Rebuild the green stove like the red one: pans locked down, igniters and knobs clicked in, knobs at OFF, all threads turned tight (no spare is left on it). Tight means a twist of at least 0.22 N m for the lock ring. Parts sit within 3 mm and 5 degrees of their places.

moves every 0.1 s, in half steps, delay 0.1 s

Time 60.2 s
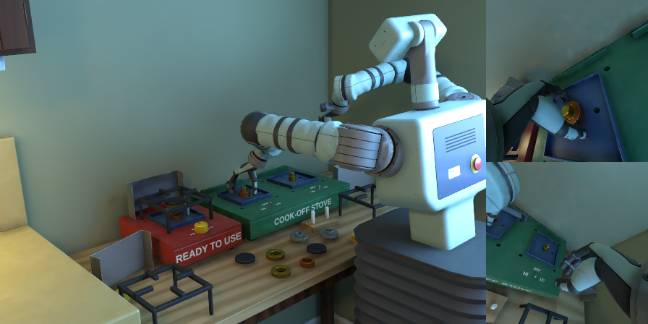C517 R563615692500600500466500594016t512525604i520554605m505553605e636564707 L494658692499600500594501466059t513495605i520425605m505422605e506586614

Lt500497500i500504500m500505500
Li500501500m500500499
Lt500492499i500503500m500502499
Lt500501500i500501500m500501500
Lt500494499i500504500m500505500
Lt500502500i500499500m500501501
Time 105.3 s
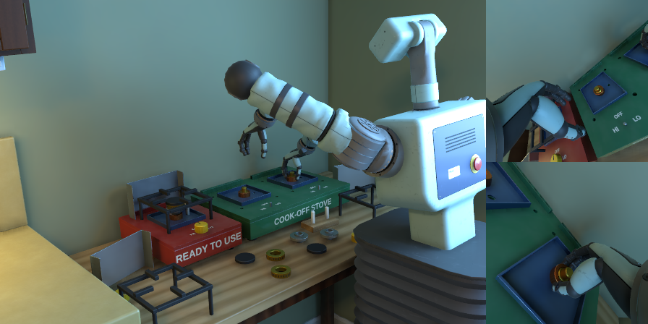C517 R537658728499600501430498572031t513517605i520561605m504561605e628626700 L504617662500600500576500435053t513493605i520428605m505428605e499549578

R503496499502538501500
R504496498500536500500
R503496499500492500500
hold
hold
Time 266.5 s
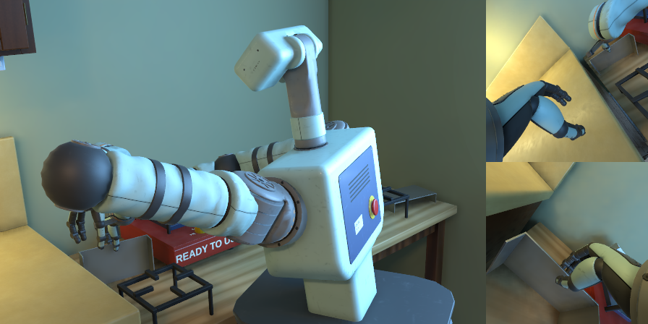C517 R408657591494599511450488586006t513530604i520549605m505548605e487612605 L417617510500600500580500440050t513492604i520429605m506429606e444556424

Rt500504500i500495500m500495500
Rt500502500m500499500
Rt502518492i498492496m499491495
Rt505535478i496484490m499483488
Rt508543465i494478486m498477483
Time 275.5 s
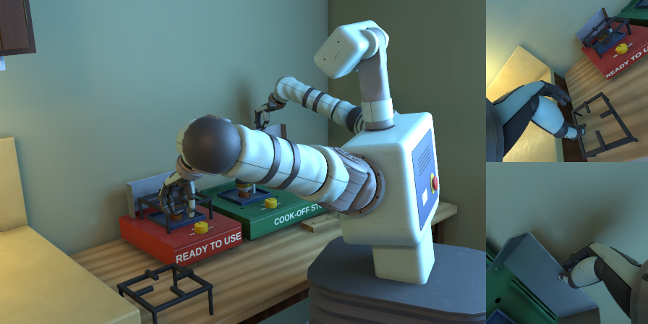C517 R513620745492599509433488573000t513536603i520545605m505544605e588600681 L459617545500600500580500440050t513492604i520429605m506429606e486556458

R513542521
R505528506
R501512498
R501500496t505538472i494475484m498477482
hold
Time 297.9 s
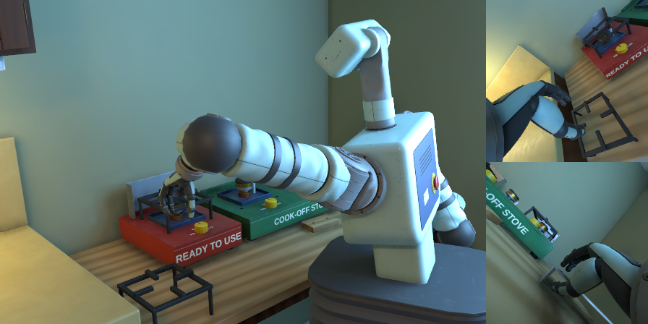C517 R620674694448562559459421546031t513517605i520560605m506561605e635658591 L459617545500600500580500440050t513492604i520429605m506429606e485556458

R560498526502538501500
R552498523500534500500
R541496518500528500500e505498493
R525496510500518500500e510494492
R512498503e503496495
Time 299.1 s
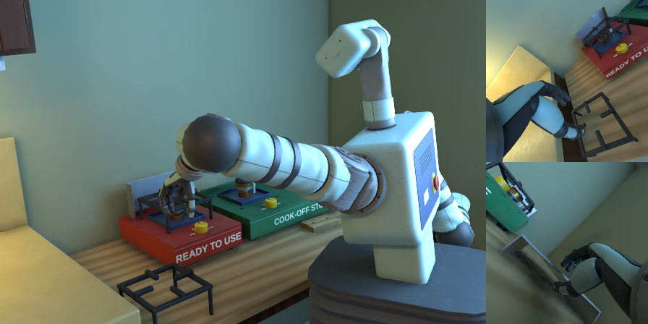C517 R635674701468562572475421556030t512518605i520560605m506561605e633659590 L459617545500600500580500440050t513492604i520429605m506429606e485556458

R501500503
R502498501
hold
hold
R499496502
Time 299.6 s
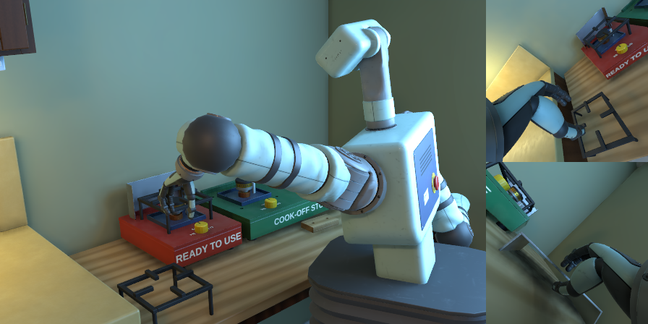C517 R635674702468562572475421556030t512518605i520560605m506561605e633659591 L459617545500600500580500440050t513492604i520429605m506429606e485556458

R497494508500498500500
R497490508
R498486503
R500482500
R501476503
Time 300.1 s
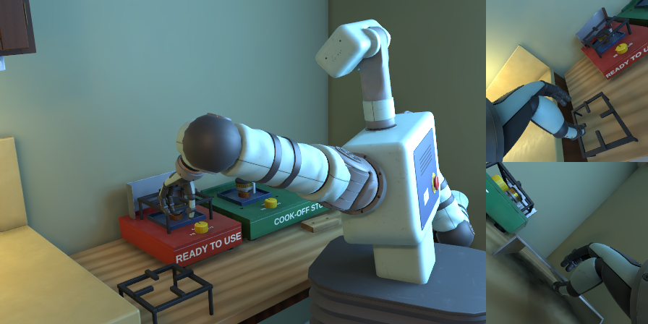C517 R634672703467562572474421556030t512518605i520560605m506561605e634658592 L459617545500600500580500440050t513492604i520429605m506429606e485556458

R497468508
R494464513
R493462517
R493462522
R490466522
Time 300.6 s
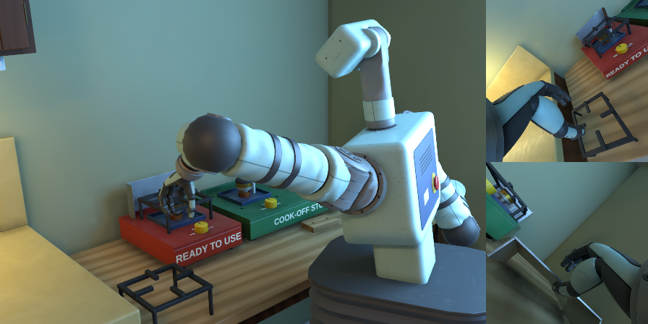C517 R632664707467562572474421556030t512517605i520560605m506561605e638656593 L459617545500600500580500440050t513492604i520429605m506429606e485556458

R490474522t501501500
R493480517
R495484511
R498490506t500502499
hold
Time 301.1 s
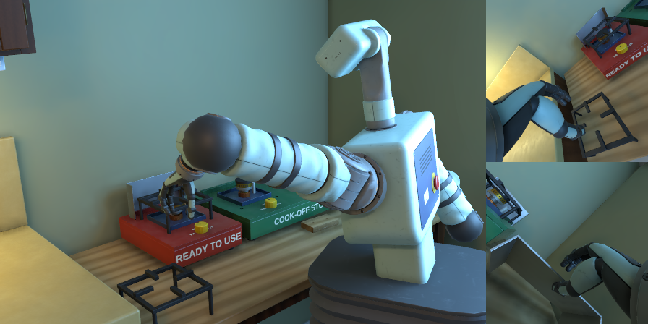C517 R630659712467562572474421556031t513517605i520560605m506561605e642655597 L459617545500600500580500440050t513492604i520429605m506429606e485556458

R500496500
hold
hold
R501498498t500500501m500499500
Rt500499500i500495500m500495500
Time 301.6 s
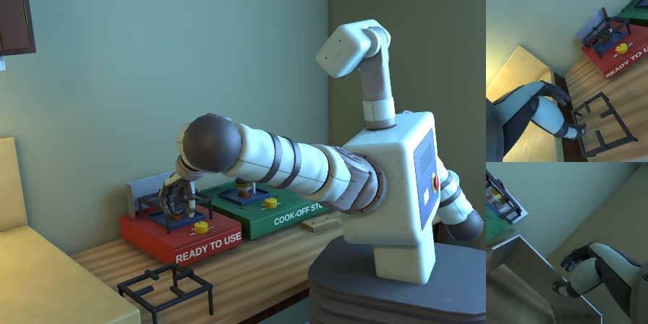C517 R630658712467562572475421556030t513518604i520560605m506561605e642654597 L459617545500600500580500440050t513492604i520429605m506429606e485556458

Rt500499500
R500498500i500495500m500495500
Ri500495500m500495500
Ri500495500m500495500
Ri500495500m500495500
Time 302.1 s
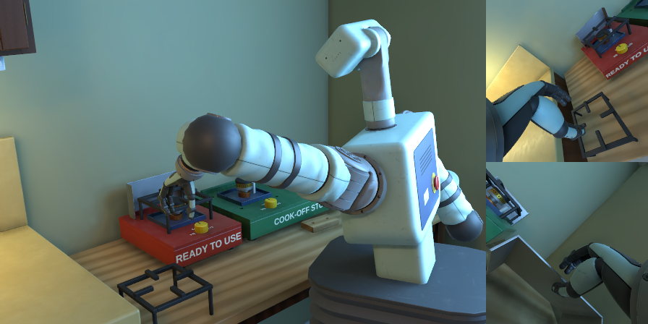C517 R630659712467562572475421556025t513516604i520553605m506554605e642655597 L459617545500600500580500440050t513492604i520429605m506429606e485556458

Ri500495500m500495500
Ri500495500m500495500
Ri500495500m500495500
Ri500495500m500495500
Ri500495500m500494500
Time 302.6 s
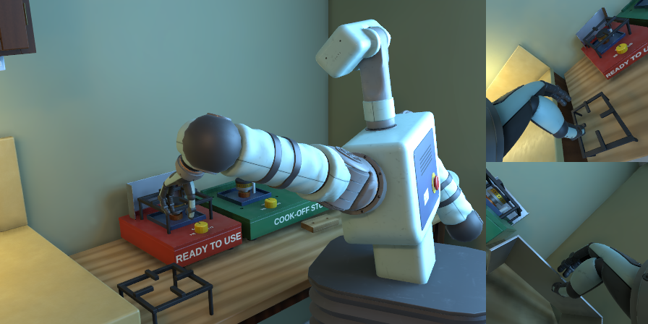C517 R630659712467562572475421556017t513516604i520546606m506547606e642655597 L459617545500600500580500440050t513492604i520429605m506429606e485556458

Rt501514498i498495498m499495497
Rt503531490i496488493m499489492
Rt506544478i495482488m498484487
Rt506538476i496483488m499485488
Rt506537476i496481488m500483488
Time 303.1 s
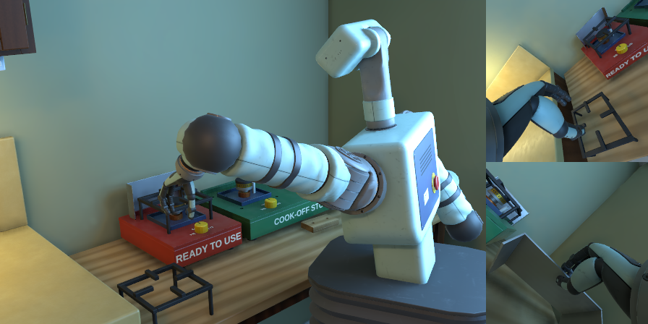C517 R630659712467562572474421556000t514530602i518539603m503539602e642655597 L459617545500600500580500440050t513492604i520429605m506429606e485556458

Ri494479488m499481488
hold
Rt505537475i494479487m498481487
R501496503498500499500
R500494507492500497500
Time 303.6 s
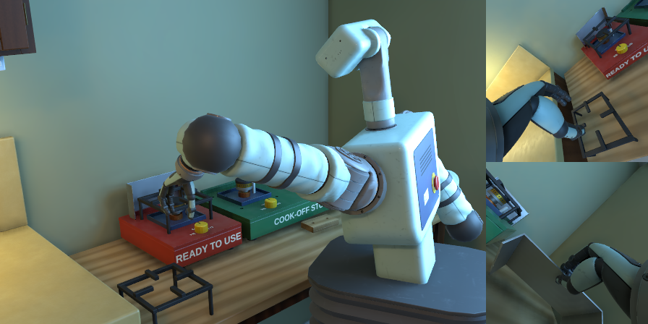C517 R630659712468562572474421556000t514529603i519538604m505538603e642655597 L459617545500600500580500440050t513492604i520429605m506429606e485556458

R498492513486500495500
R496490517483500493500
R494488520477500491500
R491488523475500490500e581414541
R490488525473498489500e566416549
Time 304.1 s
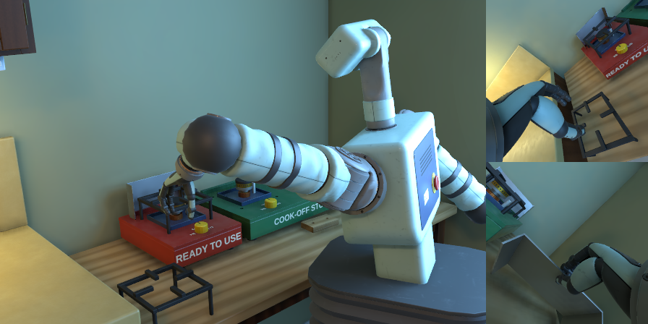C517 R628657716472575560470433568000t514529603i519538604m505538603e654644602 L459617545500600500580500440050t513492604i520429605m506429606e485556458

R490490525472500491500e541436554
R489492527472500491500
R489494527473500489500
R489496527473502489500
R491496528473502489500
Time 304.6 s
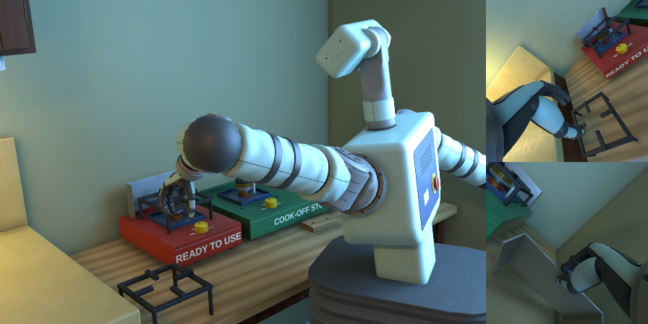C517 R625656723480590539463456582000t514529603i519538604m505538603e665627617 L459617545500600500580500440050t513492604i520429605m506429606e485556458

R491494528473500489500
R489494527473500489500
R490490525473500489500
R490480522475500490500
R494462513485500494500
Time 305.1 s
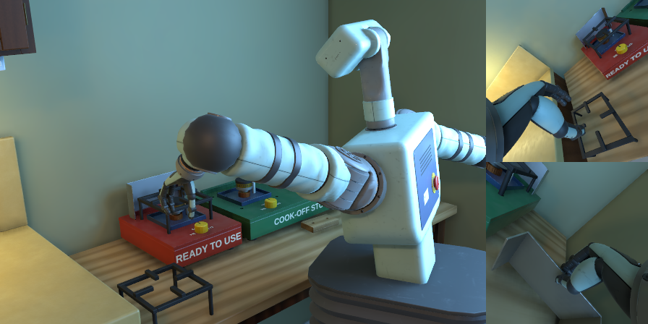C517 R623656730490599514460483590000t514529603i519538604m505537603e665615634 L459617545500600500580500440050t513492604i520429605m506429606e485556458

R498448503494500498500
R499452497498500499500
R501464496
R502480497
hold
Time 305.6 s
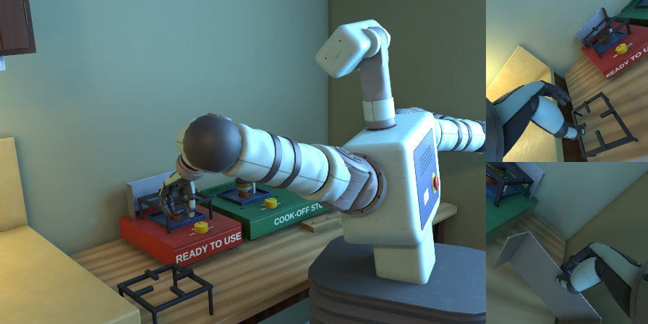C517 R622646731492599509460489591000t515529603i519538604m505537602e665605639 L459617545500600500580500440050t513492604i520429605m506429606e485556458

hold
R499494497
Re498510499
Re491544496
Re478576497
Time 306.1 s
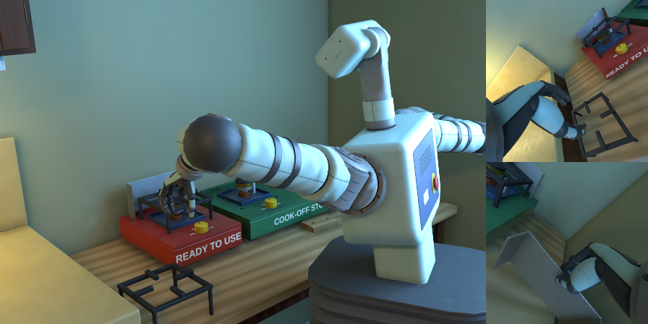C517 R622646731492599509460489591000t515529603i519538604m505537602e665606639 L459617545500600500580500440050t513492604i520429605m506429606e485556458

Re467584502
R501496498e459582503
Rt504538474m498484487e451578508
Re443574512
Re442562514
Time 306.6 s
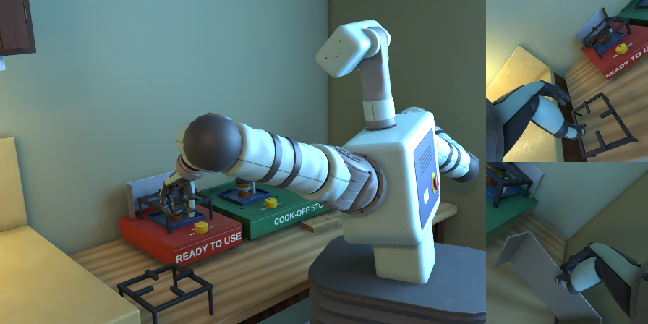C517 R622646731492599509460489591000t515529603i519538604m505537602e655628640 L459617545500600500580500440050t513492604i520429605m506429606e485556458

hold
hold
hold
hold
hold
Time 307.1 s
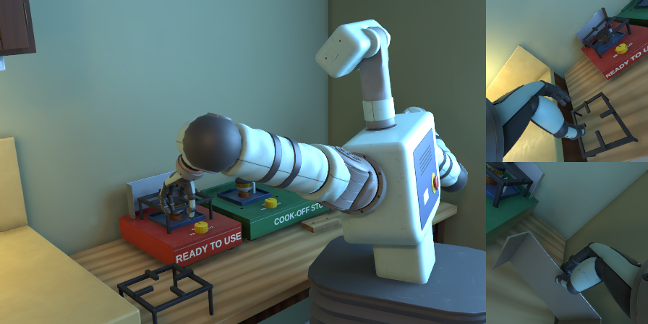C517 R622646731492599509460489591000t515529603i519538604m505537602e648636642 L459617545500600500580500440050t513492604i520429605m506429606e485556458

Re485514504
Re460532512
Re445538516
Re437534518
Re438528520
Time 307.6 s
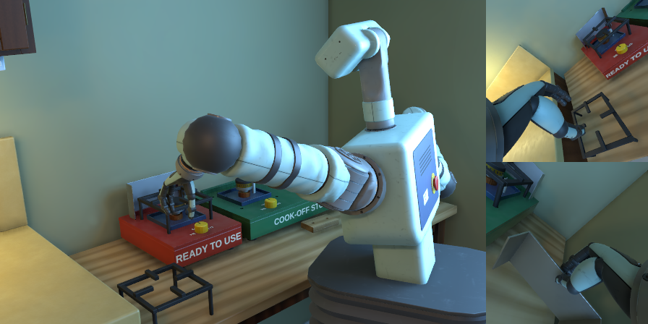C517 R622646731492599509460489591000t515529603i519538604m505537602e640641644 L459617545500600500580500440050t513492604i520429605m506429606e485556458

hold
Re485506504
hold
hold
hold
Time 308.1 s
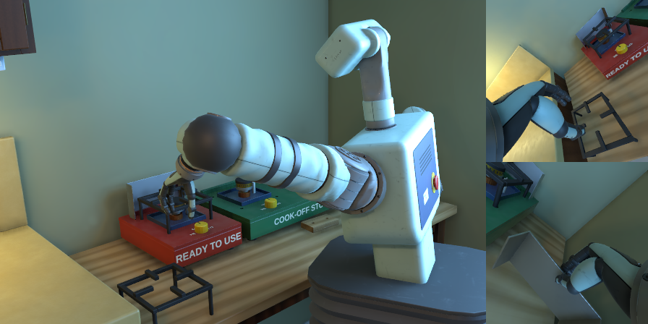C517 R622646731492599509460489591000t515529603i519538604m505537602e631645647 L459617545500600500580500440050t513492604i520429605m506429606e485556458

R499486497t503538475i493479486m498485488
R498474496
R493460495500498500500
R483446496
R466434494500496500500
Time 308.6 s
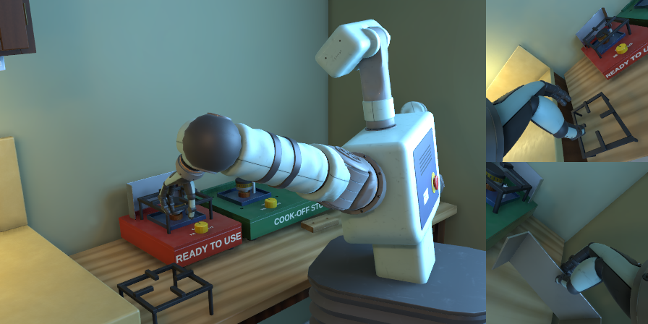C517 R621640731492599509459489591000t514529603i519538604m505537603e633643648 L459617545500600500580500440050t513492604i520429605m506429606e485556458

R448428491500494500500e502470528
R430428489500492500500e496470531
R416432489500492500500
R410440487499492502500
R404448485501490503500
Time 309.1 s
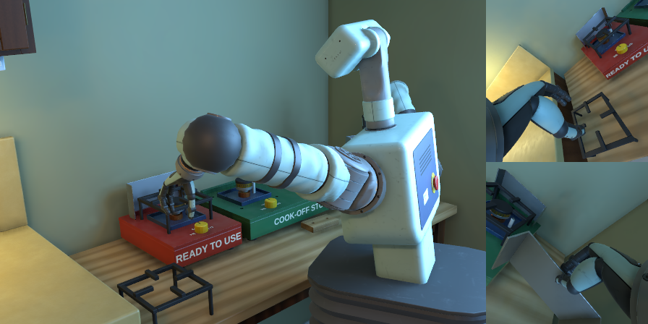C517 R602623729493599508454489588000t514529603i519538604m505537603e634634656 L459617545500600500580500440050t513492604i520429605m506429606e485556458

R401452486502490501500e476468535
R401456486500492500500e471468536
R396460485499492502500e468464536
R394464486501490503500e464464536
R396468485501490503500e460464533
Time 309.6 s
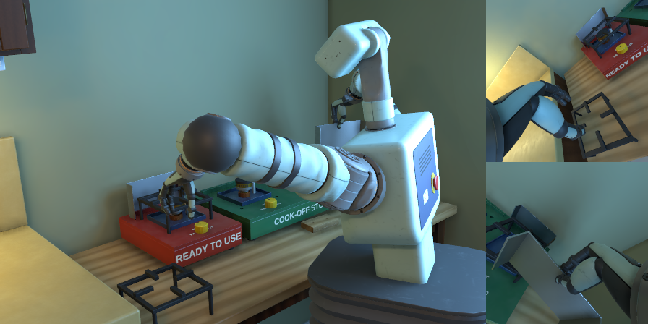C517 R574612726492599507447490584000t514529603i519538604m505537603e628623666 L459617545500600500580500440050t513492604i520429605m506429606e485556458

R396470485501490503500e457462531
R394470486501490503500e450460531
R394474486501490503500e444460529
R394476486501490503500e439462526
R394476486501492503500e429468522
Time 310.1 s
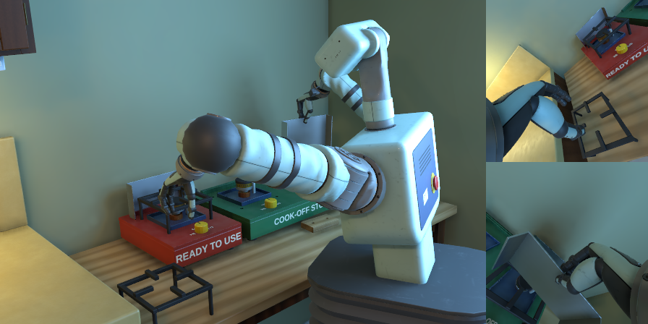C517 R545606723491599506440490579000t514529603i519538604m505537603e615612675 L459617545500600500580500440050t513492604i520429605m506429606e485556458

R392480485501492503500e417474519
R392482485502490501500e410484511
R392482485502490501500e402488506
R390484483501490503500
R390488483501490503500
